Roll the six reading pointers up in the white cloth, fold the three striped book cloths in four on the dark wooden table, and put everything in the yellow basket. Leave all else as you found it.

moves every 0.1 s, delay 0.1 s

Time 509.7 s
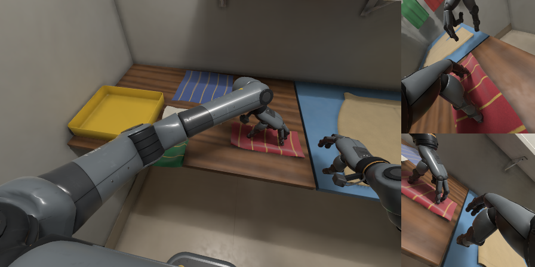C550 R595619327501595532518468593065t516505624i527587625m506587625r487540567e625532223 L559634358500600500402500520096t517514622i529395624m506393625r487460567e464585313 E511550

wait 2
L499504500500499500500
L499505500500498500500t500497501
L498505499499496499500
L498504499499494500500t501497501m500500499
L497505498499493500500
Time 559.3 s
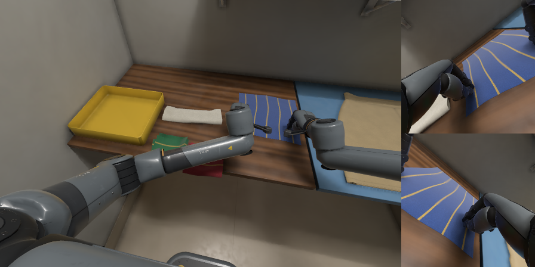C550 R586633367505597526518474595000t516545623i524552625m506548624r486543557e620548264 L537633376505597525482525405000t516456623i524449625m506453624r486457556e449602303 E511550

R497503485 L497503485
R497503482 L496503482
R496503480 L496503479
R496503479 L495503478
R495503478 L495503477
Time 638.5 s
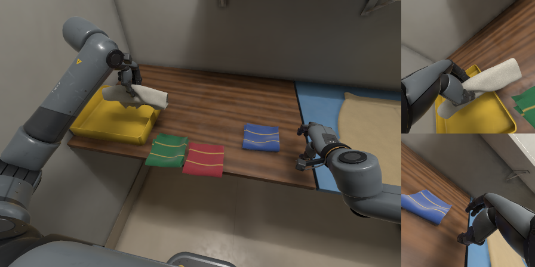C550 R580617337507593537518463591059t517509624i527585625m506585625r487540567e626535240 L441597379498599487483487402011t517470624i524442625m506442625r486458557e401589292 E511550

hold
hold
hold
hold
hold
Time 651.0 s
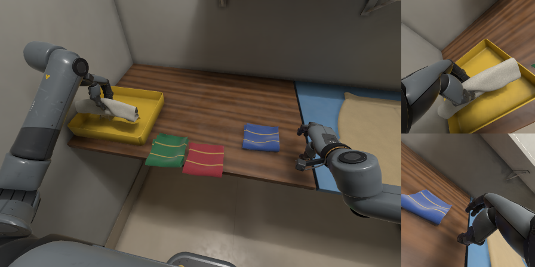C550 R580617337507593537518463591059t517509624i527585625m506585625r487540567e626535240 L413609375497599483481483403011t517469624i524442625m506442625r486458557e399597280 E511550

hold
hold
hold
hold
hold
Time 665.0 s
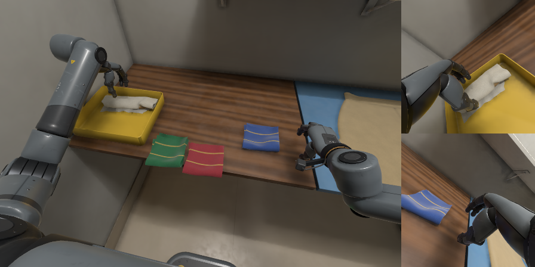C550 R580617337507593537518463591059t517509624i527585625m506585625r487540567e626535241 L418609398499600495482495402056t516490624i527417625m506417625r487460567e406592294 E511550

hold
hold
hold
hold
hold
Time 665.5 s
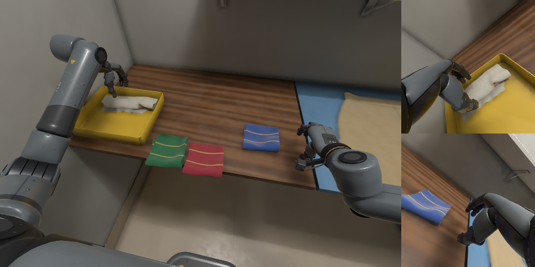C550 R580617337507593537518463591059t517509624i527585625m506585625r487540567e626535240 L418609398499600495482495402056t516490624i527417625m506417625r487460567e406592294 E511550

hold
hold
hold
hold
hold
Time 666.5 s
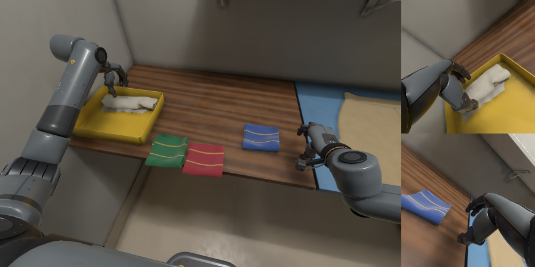C550 R580617337507593537518463591059t517509624i527585625m506585625r487540567e626535240 L418609398499600495482495402056t516490624i527417625m506417625r487460567e406592294 E511550

hold
hold
hold
hold
hold
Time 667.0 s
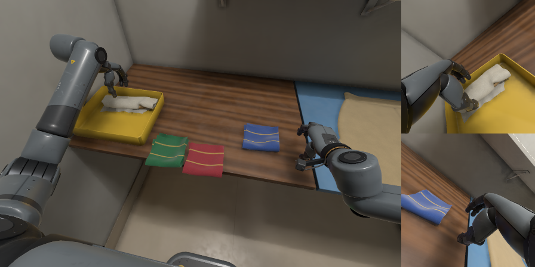C550 R580617337507593537518463591059t517509624i527585625m506585625r487540567e626535240 L418609398499600495482495402056t516490624i527417625m506417625r487460567e406592294 E511550

hold
hold
hold
hold
R496500504499500501500t500502500i500499500m500499500
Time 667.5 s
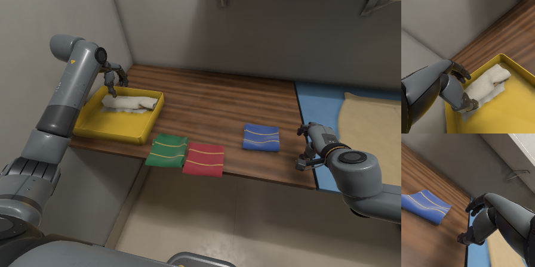C550 R580617337507593537518463591059t517509624i527585625m506585625r487540567e626535240 L418609398499600495482495402056t516490624i527417625m506417625r487460567e406592294 E511550

R490500510497500501500t500501500
R483500517494500501500t500507500i500497500m500497500r500500499
R477500521491500502500t500502500m500498500r500500501
R475500523490500502500t500502500r500500501
R475500524490500502500t501509499i500494500m500495499r500500499
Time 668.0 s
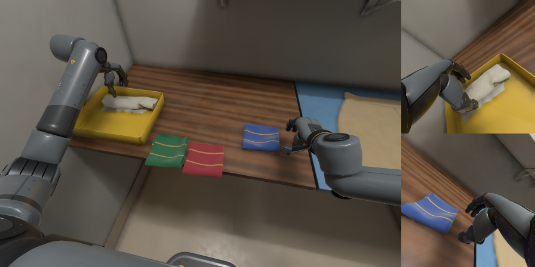C550 R572617344505596527518473594053t517513624i527583625m506583625r487540567e624536250 L418609398499600495482495402056t516490624i527417625m506417625r487460567e406592294 E511550

R475500523490499502500t500501500i500499500m500499500r500500499e484493536
R476502522490499502500t501509499i500495500m500495500r500500498e482492535
R477505521491500502500t500496500i500501500m500500501r500500501e480494534
R479510520491500502500e480499532
R483518516492500502500
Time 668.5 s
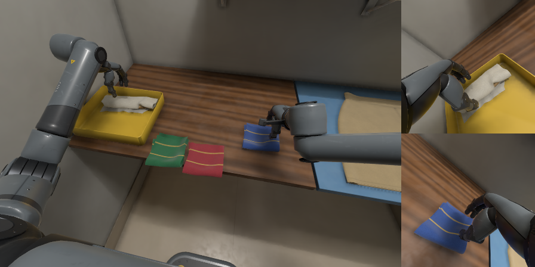C550 R559619356501600508518492598044t517518623i526579625m506579625r487540566e616533270 L418609398499600495482495402056t516490624i527417625m506417625r487460567e406592294 E511550

R488524511494500501500
R495523505497500500500
R499517501
R500509500
hold
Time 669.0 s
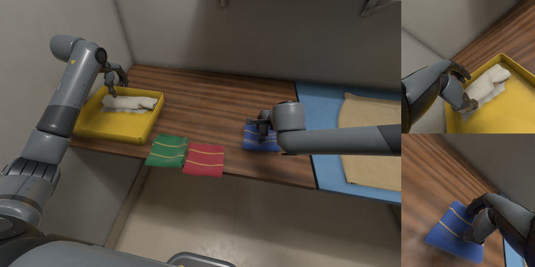C550 R554630359500600500518500598049t517514623i527580625m506580625r487540567e609538279 L418609398499600495482495402056t516490624i527417625m506417625r487460567e406592294 E511550

hold
hold
R501501499
R501502499
R500503500
R500503500
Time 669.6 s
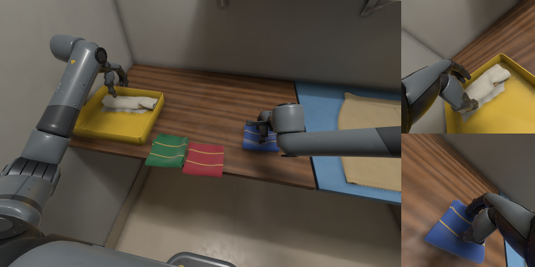C550 R555631359500600501518499598049t517514623i527580625m506580625r487540567e609539280 L418609398499600495482495402056t516490624i527417625m506417625r487460567e406592294 E511550

R500503500
R500503500
R500503500
R500502500
R500502500
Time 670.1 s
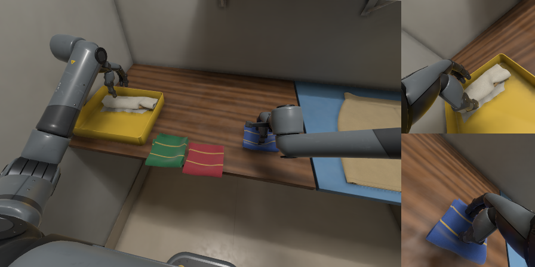C550 R555632360500600501518499598049t517514623i527580625m506580625r487540567e609540280 L418609398499600495482495402056t516490624i527417625m506417625r487460567e406592294 E511550

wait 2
R500502499m500501499
R499502498t499499500
R498503496
R497503493
R495503491i500499500
R494503489499500500500t501498501m500499501
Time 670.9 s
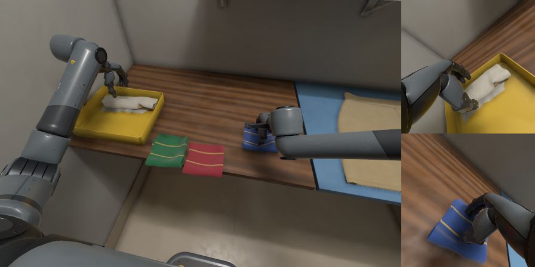C550 R554633358500600501518499598050t516514623i527581625m506581624r487540567e609540280 L418609398499600495482495402056t516490624i527417625m506417625r487460567e406592294 E511550

R493503487
R492503486
R492503485
R491504485
R491503485t501498500
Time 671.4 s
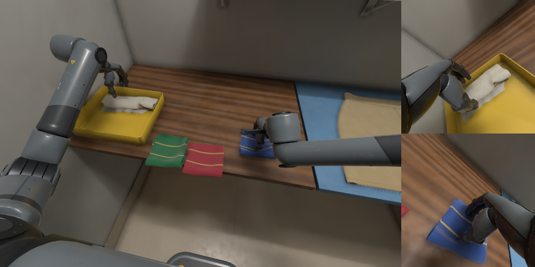C550 R550632352500600500519500598049t516514624i527580625m506580625r487540567e610541279 L418609398499600495482495402056t516490624i527417625m506417625r487460567e406592294 E511550

R491503485
R491503485
R492503485499500501500t501498500
R492503485
R492503485499500500500
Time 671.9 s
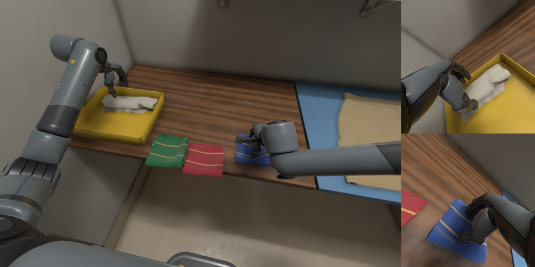C550 R546632345500600500519500598050t517514624i527580625m506580625r487540567e611542278 L418609398499600495482495402056t516490624i527417625m506417625r487460567e406592294 E511550

R491503485
R491503485498500500500
R491503486
R491503485498500501500
R492503485498500501500t499499499i500499500
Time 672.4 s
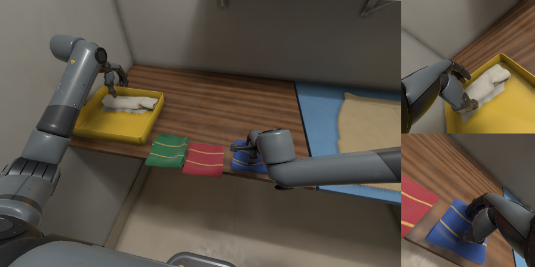C550 R542632338500600499519501598050t518513624i527580625m506580625r487540567e611543278 L418609398499600495482495402056t516490624i527417625m506417625r487460567e406592294 E511550

R492503486
R493503488498500500500t499501500
R494503490
R495503492498500501500
R496503493
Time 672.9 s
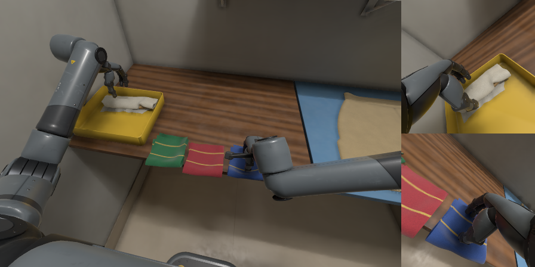C550 R538632332500600498519502598051t517513624i527580625m506580625r487540567e611544278 L418609398499600495482495402056t516490624i527417625m506417625r487460567e406592294 E511550

R498503495
hold
hold
R500498499499500500500i500498501
R500495499m500499500
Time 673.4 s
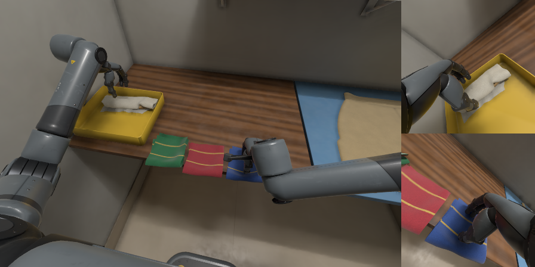C550 R537632330499600497519503598050t517513624i527580625m506580625r487540567e611544278 L418609398499600495482495402056t516490624i527417625m506417625r487460567e406592294 E511550

R500489500499500500500i500499500
R500482500i500501500
R502477500i500501499
R506476500501499500500m500501500
R512479500503499499500
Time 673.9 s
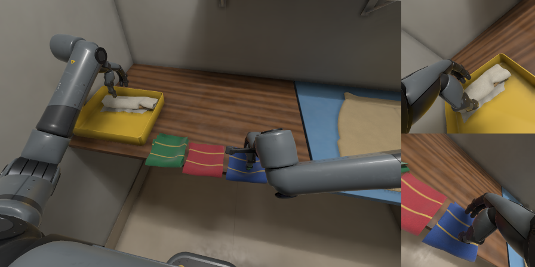C550 R538622330499600497519503598049t517513624i526579625m506580625r487540567e613539275 L418609398499600495482495402056t516490624i527417625m506417625r487460567e406592294 E511550

R520482500505500499500i500501500e513487478
R527485499505500499500
R531487499505500498500
R530491500505500498500e514492470
R527493500504500499500e505480477
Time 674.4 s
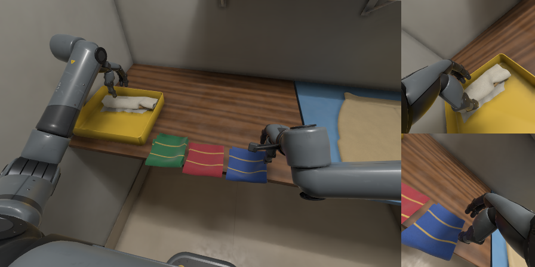C550 R551615330501600506518494598050t517513624i527580625m506580625r487540567e619534263 L418609398499600495482495402056t516490624i527417625m506417625r487460567e406592294 E511550

R526493500504500499500e500470480
R527491501504500499500e502477476
R529492501504500499500e507494470
R531493500504500499500e510506466
R532494501504500499500
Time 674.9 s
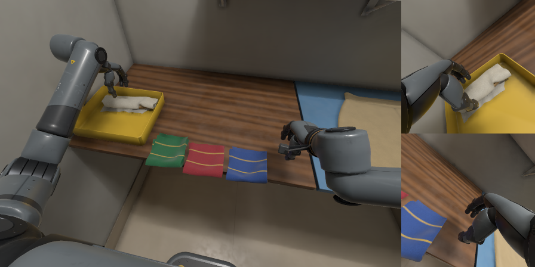C550 R566611331503599513518486597050t517513624i527580625m506580625r487540567e622525249 L418609398499600495482495402056t516490624i527417625m506417625r487460567e406592294 E511550

R532494502504500499500
R531495502504500499500
R530495501504500500500
R527497501503500500500
R523498501503501499500
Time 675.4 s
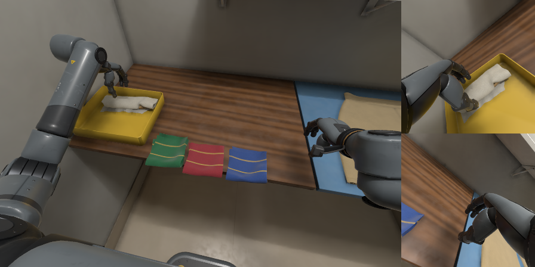C550 R583608332504598521517479596050t517513624i527580625m506580625r487540567e625528232 L418609398499600495482495402056t516490624i527417625m506417625r487460567e406592294 E511550

R517498501
R512499501502500500500
R507500501
hold
hold
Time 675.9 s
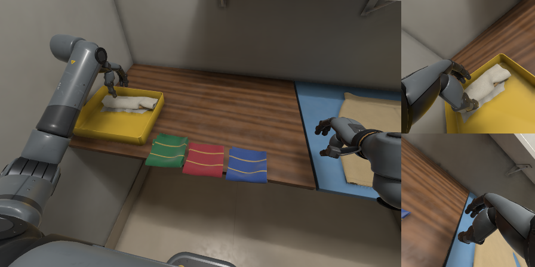C550 R590607333504597524518476595050t517513624i527580625m506580625r487540567e625529227 L418609398499600495482495402056t516490624i527417625m506417625r487460567e406592294 E511550

hold
B496500500
B484500500
B469500500
B455500500
B448500500
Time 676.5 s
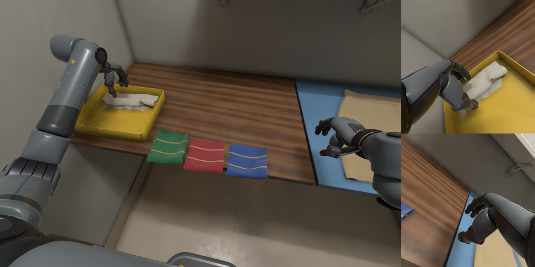C551 R589608332504597523518476596050t517513624i527580625m506580625r487540567e625528225 L417610397499600494482494402056t516490624i527417625m506417625r487460567e406592292 E511550

B448500500
B454500500
B466500500
B481500500
hold
